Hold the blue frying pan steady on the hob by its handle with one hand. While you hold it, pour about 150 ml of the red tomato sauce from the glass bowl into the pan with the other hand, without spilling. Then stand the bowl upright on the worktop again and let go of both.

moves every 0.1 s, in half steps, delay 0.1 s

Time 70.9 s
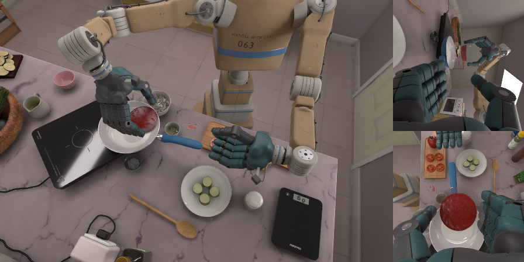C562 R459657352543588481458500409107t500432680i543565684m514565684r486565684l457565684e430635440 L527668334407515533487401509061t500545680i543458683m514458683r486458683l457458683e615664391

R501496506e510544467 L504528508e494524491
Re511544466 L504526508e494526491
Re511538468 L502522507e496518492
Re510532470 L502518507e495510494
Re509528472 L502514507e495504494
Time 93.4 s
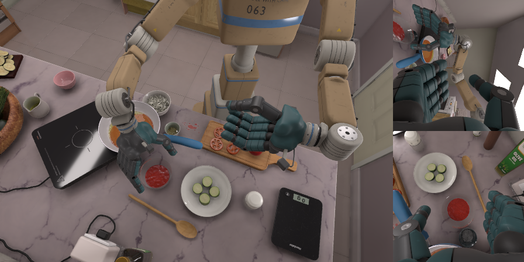C562 R469683316531588465426500433141t500415680i543582683m514582683r486582683l457582683e456642421 L532627332407513534488401505052t500540680i543462683m514462683r486462683l457462683e617621391

R505482516502494501500t500512500i500489500m500489500r500489500l500489500 L522502511494498498500
R508474526502490504500t500513500i500488500m500488500r500488500l500488500 L538508513490496497500
R512466537504486505500t500512500i500488500m500488500r500488500l500488500 L550514513485494494500
R520460550504478505500t500512500i500488500m500488500r500488500l500488500 L566520512482494491500
R521458558504474508500t500512500i500488500m500488500r500488500l500488500 L578526514477494490500
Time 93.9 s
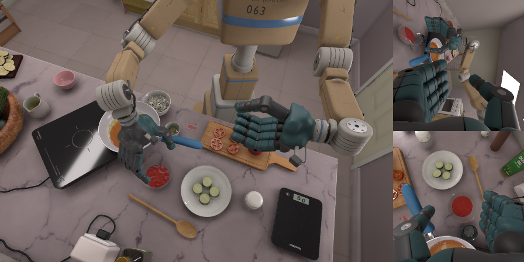C562 R471679321531590469431499428118t500427680i543570683m514570683r486570683l457570683e453641423 L539630333406518530484402512052t500540680i543462683m514462683r486462683l457462683e622630394

R522466564506470509500t500512500i500488500m500488500r500488500l500488500 L583528513476492489500
R524478568507470508500t500512500i500488500m500488500r500488500l500488500 L583530513476492489500
R524494568508470506500t500512500i500489500m500489500r500489500l500489500 L582530512476494489500
R520504563507472508500t500510500i500495500m500495500r500495500l500495500 L582530512476494489500
R517510553505476506500t500505500i500496500m500496500r500496500l500496500 L583530510474492488500
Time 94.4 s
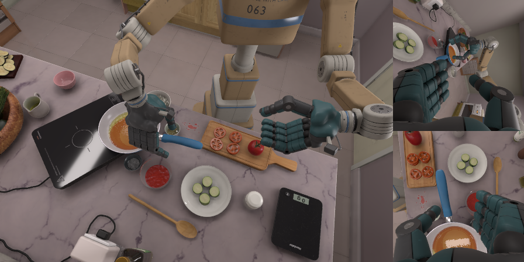C562 R477673340531594483455498411082t500443680i543551684m514551684r486551684l457551684e448639429 L563640335408535515471410534052t500540680i543462683m514462683r486462683l457462683e636645401

R514512541505480504500t500501500i500499500m500499500r500499500l500499500 L584532511474492488500
R510510530505486504500t500504500i500497500m500497500r500497500l500497500 L582532512477494487500
R507504518t500502500i500499500m500499500r500499500l500499500 L579530512478494489500
R503500510502498501500t500505500i500498500m500498500r500498500l500498500 L567524511480494490500
Rt500509500i500496500m500496500r500496500l500496500 L554520508483494492500
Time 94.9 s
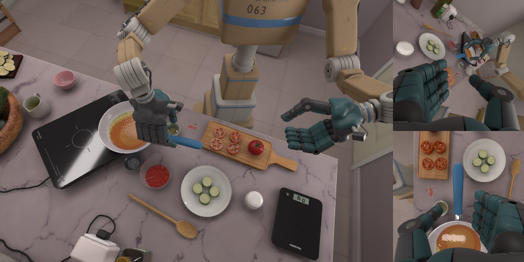C562 R480676348529595489467500406076t500447680i543549684m514549684r486549684l457549684e448642432 L585649337412548499458424550052t500540680i543462683m514462683r486462683l457462683e651654411

Rt500501500i500499500m500499500r500499500l500499500 L536512505488498496500
Ri500501500m500501500r500501500l500501500 L522506504494500498500
L510500503
hold
L502498504
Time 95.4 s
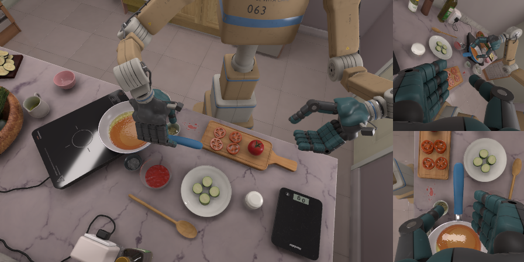C562 R480677348529595490467500406072t500450680i543548684m514548684r486548684l457548684e448642432 L592652337414550493455430555052t500540680i543462683m514462683r486462683l457462683e658657416

hold
R503496502t500503500i500497500m500497500r500497500l500497500
R506504502t500509500i500492500m500492500r500492500l500492500
R509514502t500512500i500488500m500488500r500488500l500488500
R513526500t500503500i500499500m500499500r500499500l500499500
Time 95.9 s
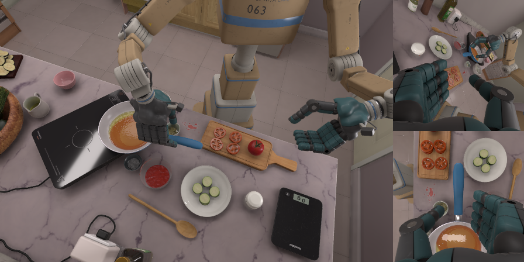C562 R480678348529595490467500406066t500453680i543544684m514544684r486544684l457544684e449643432 L592652338414550493455430555052t500540680i543462683m514462683r486462683l457462683e658657416

R517536498t500511498i500496499m500496499r500496499l500496499
R518540496500498500500t500504500i500496500m500496500r500496500l500496500
R517538498t500506499i500496500m500496500r500496500l500496500
R514528498t500513497i500493499m500493499r500493499l500493499
R510518500t500500501i500499500m500499500r500499500l500499500
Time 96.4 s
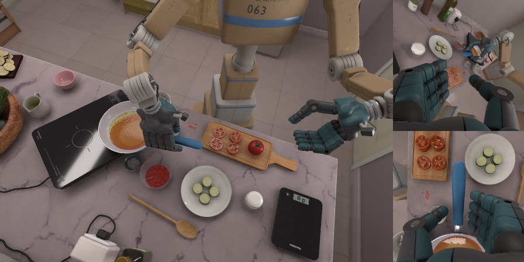C562 R484689346529595491468501405050t500461680i543537683m514537683r486537683l457537683e455650432 L592652338414550493455430555052t500540680i543462683m514462683r486462683l457462683e658657416

R504506501t500507499i500496499m500496499r500496499l500496499
Rt500496502i500500501m500500501r500500501l500500501
hold
Rt500496501
Rt500502500i500497500m500497500r500497500l500497500
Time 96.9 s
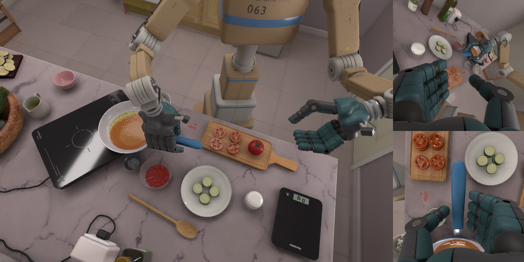C562 R485691346529595490468500405046t500464680i543535684m514535684r486535684l457535684e456652432 L592652338414550493455430555052t500540680i543462683m514462683r486462683l457462683e658657416

Rt500509500i500492500m500492500r500492500l500492500
Rt500512500i500487500m500487500r500487500l500487500
Rt500512500i500487500m500487500r500487500l500487500
Rt500503499i500498499m500498499r500498499l500498499
Rt500510496i500498498m500497498r500497498l500497498
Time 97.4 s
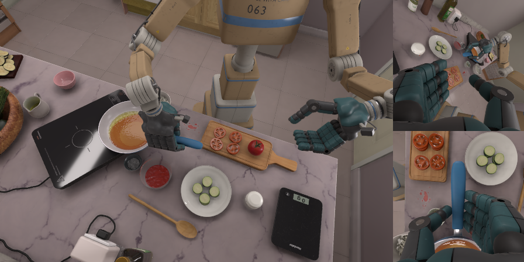C562 R485690346529595490468500405027t500471681i543524684m514524684r486524684l457524684e456652432 L592652338414550493455430555052t500540680i543462683m514462683r486462683l457462683e658657416

Rt500519492i500495497m500494497r500494497l500494497
Rt500523491i500491497m500491497r500491497l500491497
hold
Ri500491497m500491497r500491497l500491497
hold
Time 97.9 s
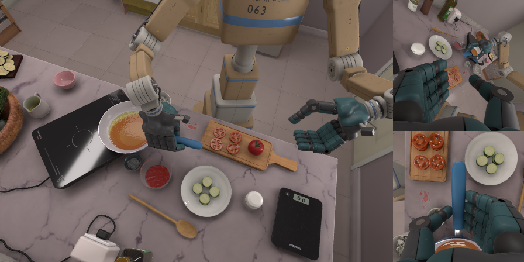C562 R485691346529595490468500405025t500474679i543524683m514524683r486524683l457524683e456652432 L592652338414550493455430555052t500540680i543462683m514462683r486462683l457462683e658657416

hold
hold
hold
hold
hold
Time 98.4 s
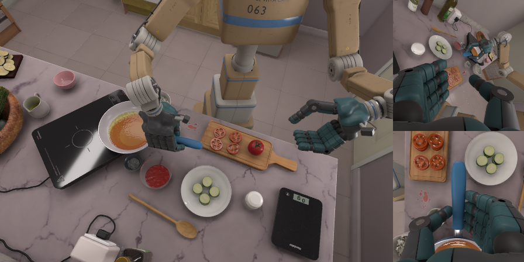C562 R485691346529595490468500405025t500474679i543524683m514524683r486524683l457524683e456652432 L592652338414550493455430555052t500540680i543462683m514462683r486462683l457462683e658657416

hold
R498494499500502500500
R495494496500504500500
R492494491500508500500
R488494486500514500500
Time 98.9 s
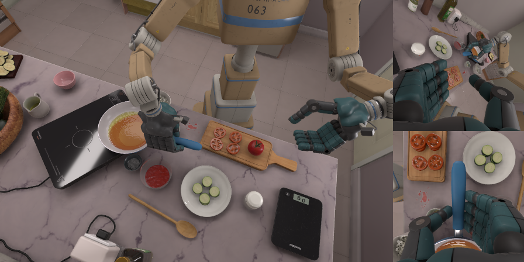C562 R485691345529595489466500406025t500474679i543524683m514524683r486524683l457524683e456652432 L592652338414550493455430555052t500540680i543462683m514462683r486462683l457462683e658657416

R483492480500520500500
R477492475500524500500
R473494469500528500500
R469494469502530501500
R464492468500532500500
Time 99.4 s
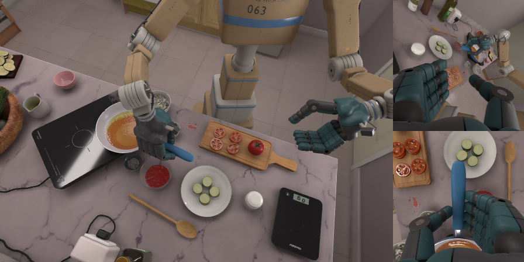C562 R479690338527595484449500414025t500474679i543524683m514524683r486524683l457524683e456649429 L592652338414550493455430555052t500540680i543462683m514462683r486462683l457462683e658657416

R463494469500532500500
R460494470500534500500
R459492471500534500500
R458494473502534501500
R457494475502532501500
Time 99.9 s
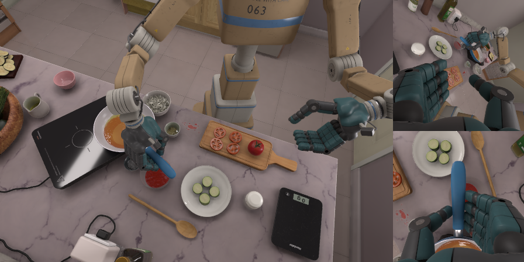C562 R467690327521595477424500435025t500474679i543524683m514524683r486524683l457524683e456646425 L592652338414550493455430555052t500540680i543462683m514462683r486462683l457462683e658657416

R457494475499532502500
R454494478499534502500
R453492479500534500500
R453494482500532500500i500491498r500490497
R450494483500534500500
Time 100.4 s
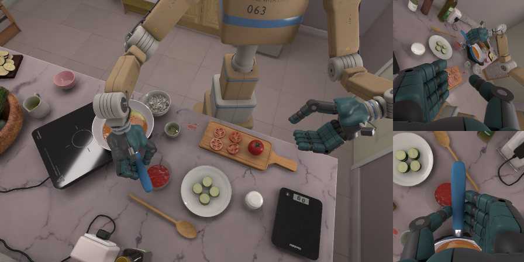C562 R455690320514595472410500457025t500474679i543524683m514524683r486524683l457524683e456642421 L592652338414550493455430555052t500540680i543462683m514462683r486462683l457462683e658657416

R451494485500534500500
R448494489500532500500
R448492493500532500500
R448494496500532500500
R447494497499532502500
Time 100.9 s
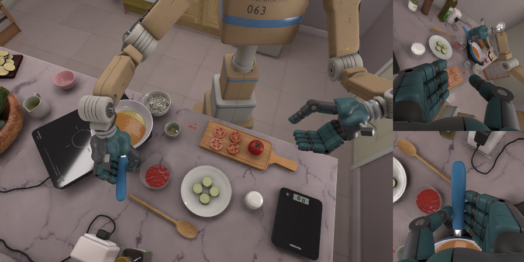C562 R440690316505595469401500485025t500474679i543524683m514524683r486524683l457524683e455638418 L592652338414550493455430555052t500540680i543462683m514462683r486462683l457462683e658657416

R447494500500532503500
R446494505500532500500
R447494507500532500500
R447494510500532500500
R449494511500532500500
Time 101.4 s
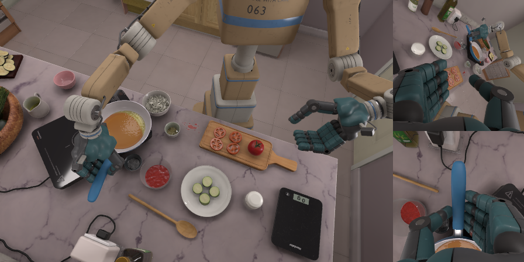C562 R424690315494595470402500518025t500474679i543524683m514524683r486524683l457524683e455634415 L592652338414550493455430555052t500540680i543462683m514462683r486462683l457462683e658657416

R448494516500532500500
R448494519500530500500
R447494523500530500500
R448494526500530500500
R450494530500530500500
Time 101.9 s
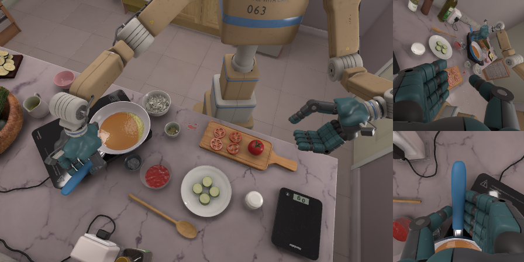C562 R410690318487595472410500544025t500474679i543524683m514524683r486524683l457524683e454629413 L592652338414550493455430555052t500540680i543462683m514462683r486462683l457462683e658657416

R451494535500530503500
R451494538500530503500
R453494539500530500500
R455494539500528500500
R459494541500528500500
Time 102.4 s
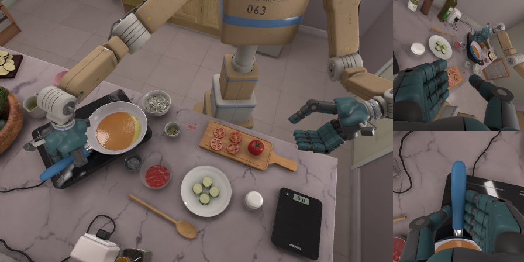C562 R394690327478595478429500571025t500474679i543524683m514524683r486524683l457524683e451626414 L592652338414550493455430555052t500540680i543462683m514462683r486462683l457462683e658657416

R459494544500528500500
R461494548500530500500
R461494551500530500500
R465494553500528500500t500520493i500492498m500490497r500489496l500492498
R469494551500528500500
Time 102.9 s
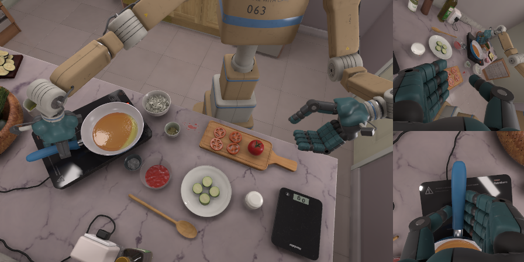C562 R382690338473595485453500588025t500474679i543524683m514524683r486524683l457524683e448623416 L592652338414550493455430555052t500540680i543462683m514462683r486462683l457462683e658657416

R473494552500528500500
R473494555500528500500
R476494555500528500500
R480494553500526500500
R491494536500516500500
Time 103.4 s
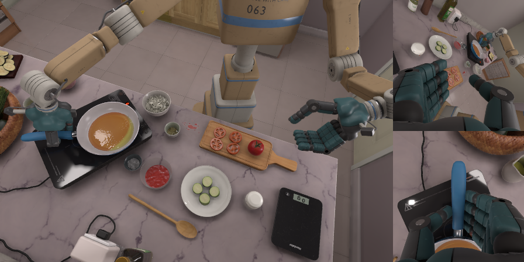C562 R374690349470595493478500598025t500473679i543524683m514524683r486524683l457524683e445623421 L592652338414550493455430555052t500540680i543462683m514462683r486462683l457462683e658657416

hold
hold
hold
hold
hold
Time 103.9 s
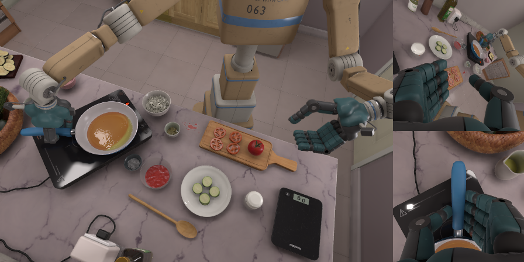C562 R372690353469595496486500599025t500474679i543524683m514524683r486524683l457524683e443623423 L592652338414550493455430555052t500540680i543462683m514462683r486462683l457462683e658657416

R510496507
R511496508
hold
hold
hold
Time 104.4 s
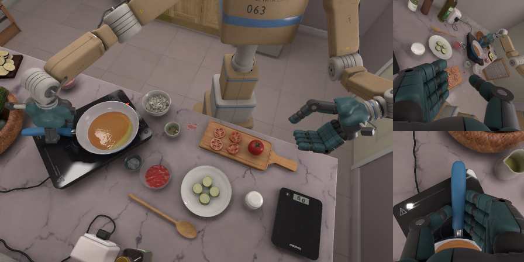C562 R373690353469595495485500599025t500474679i543524683m514524683r486524683l457524683e443624424 L592652338414550493455430555052t500540680i543462683m514462683r486462683l457462683e658657416

R503496510500502500500
R495496526500514500500
R488496546500524500500
R484494558500530500500
R484494561500530500500
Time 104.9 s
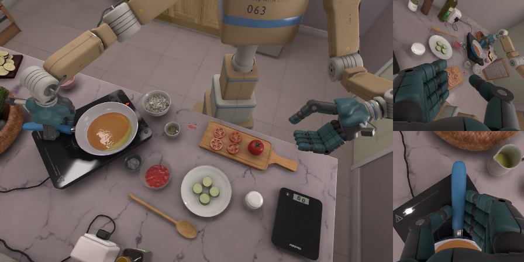C562 R371690358469595500498500600025t500473679i543524683m514524683r486524683l457524683e442624426 L592652337414550493455430555052t500540680i543462683m514462683r486462683l457462683e658657416

R488496559500530500500
R490496560500530500500 L503496502500498500500
R492494557500530500500
R495494556500530500500
R498496556502528501500
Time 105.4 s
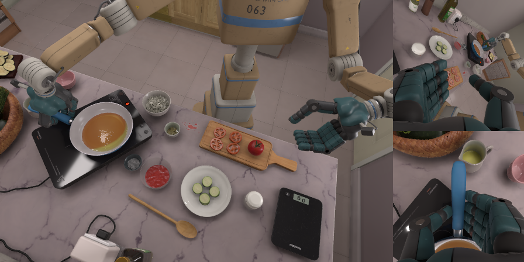C562 R368690372470595508528500596025t500473679i543524683m514524683r486524683l457524683e438624433 L592652338414550493455430555052t500540680i543462683m514462683r486462683l457462683e658657416

R502496554500528500500
R503496550500528500500
R503496545501524498500
R507496538501520498500
R505494529500514500500
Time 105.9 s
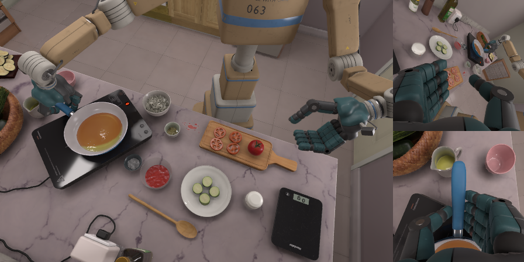C562 R368690383473595515550500586025t500473679i543524683m514524683r486524683l457524683e435623440 L592652338414550493455430555052t500540680i543462683m514462683r486462683l457462683e658657416

R506494522502508501500
R504496515500506500500
R503496510
L502498504
R504496505
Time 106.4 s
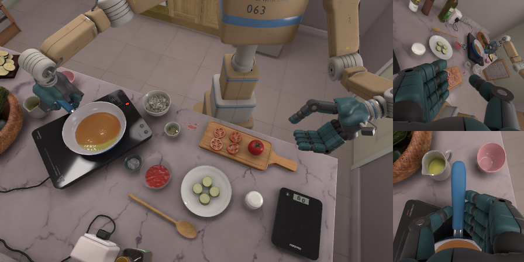C562 R368690387475595518558500581025t500474679i543524683m514524683r486524683l457524683e434623443 L592652338414550493454430555052t500540680i543462683m514462683r486462683l457462683e658657416

Rr500488496
hold
hold
hold
Rt500516495i500494499m500492498r500490497l500494499
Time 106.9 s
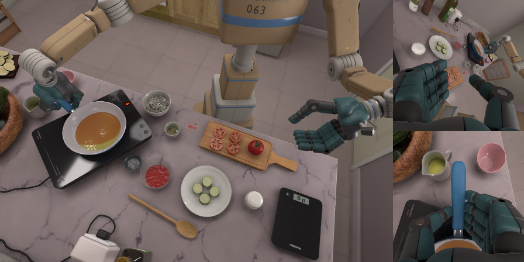C562 R368690387475595518558500582025t500474679i543524683m514524683r486524683l457524683e434623443 L592652338414550493454430555052t500540680i543462683m514462683r486462683l457462683e658657416

Rt500506498i500498500m500497499r500496499l500498500
Rt500499500i500501500m500501500r500501500l500501500
Rt500499500i500501500m500501500r500501500l500501500
Rt500498500i500502500m500502500r500502500l500502500
Rt500498500i500502500m500502500r500502500l500502500
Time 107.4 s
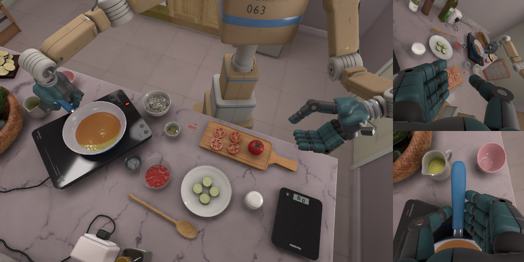C562 R368690387475595518558500582028t500472680i543525683m514525683r486525683l457525683e434623443 L592652338414550493454430555052t500540680i543462683m514462683r486462683l457462683e658657416

Rt500495500i500505500m500505500r500505500l500506500
Rt500487500i500512500m500511500r500511500l500511500
Rt500486500i500514500m500513500r500513500l500514500
Rm500511500r500511500
Rt500493500
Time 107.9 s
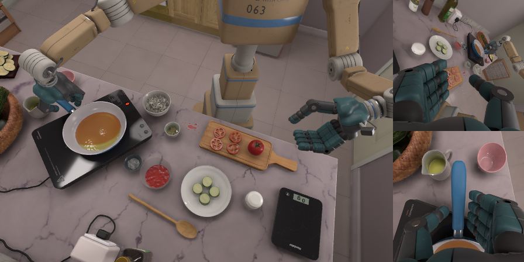C562 R368691387475595518558500582046t500463680i543535683m514535683r486535683l457535683e434623443 L592652338414550493454430555052t500540680i543462683m514462683r486462683l457462683e658657416

hold
hold
hold
hold
hold
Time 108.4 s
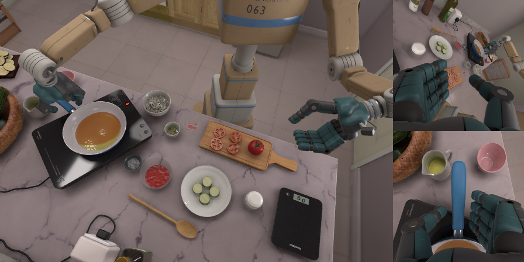C562 R368690387475595518558500582059t500457680i543541683m514541683r486541683l457541683e434623443 L592652338414550493454430555052t500540680i543462683m514462683r486462683l457462683e658657416

hold
R501494506
hold
hold
hold
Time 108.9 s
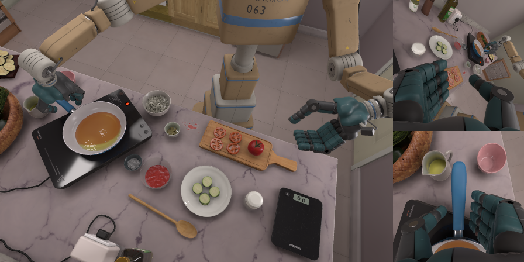C562 R368690387475595518558500582059t500457680i543541683m514541683r486541683l457541683e434622443 L592652338414550493454430555052t500540680i543462683m514462683r486462683l457462683e658657416

R506488502t500494500i500505500m500505500r500505500l500505500
R509476502t500488500i500511500m500511500r500511500l500511500
R514460498t500483500i500516500m500516500r500516500l500516500
R518448496t500480500i500518500m500518500r500518500l500518500
R526442489498500499500t500479500i500519500m500519500r500519500l500519500
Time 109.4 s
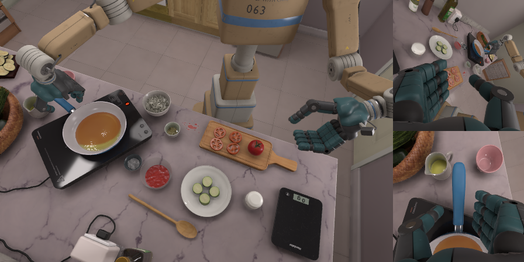C562 R370685385475595518558500582081t500446680i543553683m514553683r486553683l457553683e433621444 L592652338414550493455430555052t500540680i543462683m514462683r486462683l457462683e658657416

R536444485495498496500t500482500i500516500m500516500r500516500l500516500
R552450474491498496500t500487500
R568456466486496492500
R580460460483496490500
R583462457483496490500
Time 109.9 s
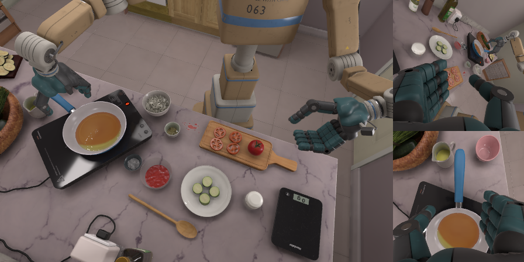C562 R383672377478597509556505583118t500427680i543571684m514571684r486571684l457571684e430614448 L592652338414550493455430555052t500540680i543462683m514462683r486462683l457462683e658657416

R585466454481494488500
R586470452480494490500
R588478454480494490500
R588484454480494487500
R589490452480494487500
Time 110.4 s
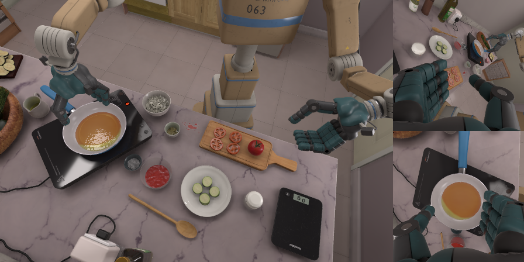C562 R406666363486599492552514584119t500426680i543571684m514571684r486571684l457571684e428610451 L592652338414550493455430555052t500540680i543462683m514462683r486462683l457462683e658657416

R589496452481494488500
R589504452481494488500
R586510452478494489500
R586518452478494489500
R585522454480494490500
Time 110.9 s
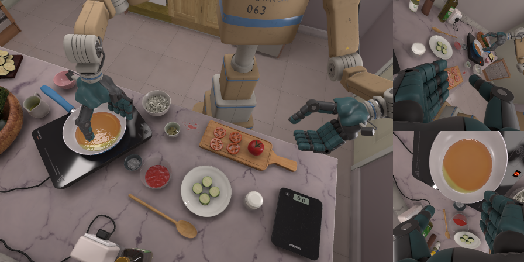C562 R429668349496596474550525583119t500426680i543571684m514571684r486571684l457571684e430616449 L592652338414550493454430555052t500540680i543462683m514462683r486462683l457462683e658657416

R585528454482494491500
R582532454483494490500
R578534456483496490500
R575534461482496491500
R564530468485496494500
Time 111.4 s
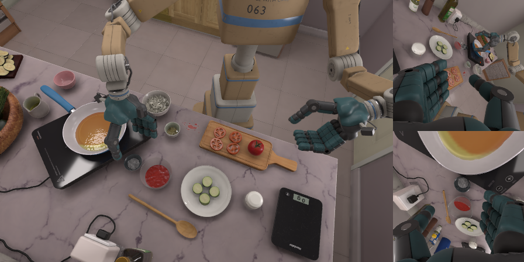C562 R452677335506591458548534581119t500426680i543571684m514571684r486571684l457571684e438633444 L592652338414550493454430555052t500540680i543462683m514462683r486462683l457462683e658657416

R551524476488496493500
R535514484
R519508492494498498500
R510500497
hold
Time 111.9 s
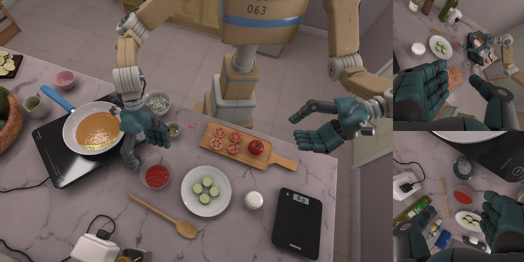C562 R462683329511587451547539579119t500426680i543571684m514571684r486571684l457571684e445644442 L592652338414550493454430555052t500540680i543462683m514462683r486462683l457462683e658657416

hold
R502496504
hold
hold
R500496503
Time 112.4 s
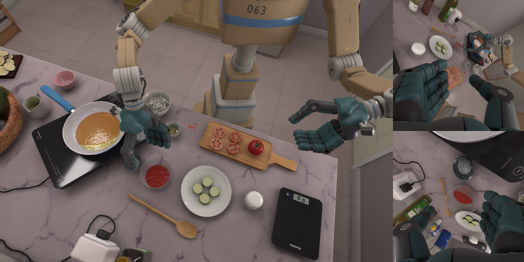C562 R462683329511586451547539579119t500426680i543571684m514571684r486571684l457571684e445644442 L592652338414550493455430555052t500540680i543462683m514462683r486462683l457462683e658657416

R499496502
hold
hold
hold
R500504503
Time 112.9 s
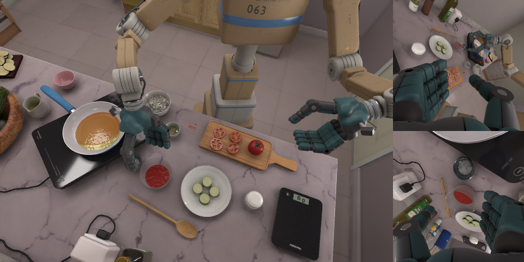C562 R462683329511586451547539579119t500426680i543571684m514571684r486571684l457571684e445644442 L592652338414550493454430555052t500540680i543462683m514462683r486462683l457462683e658657416

R500514503
R499528504
R498538503
R498544503
R498542503
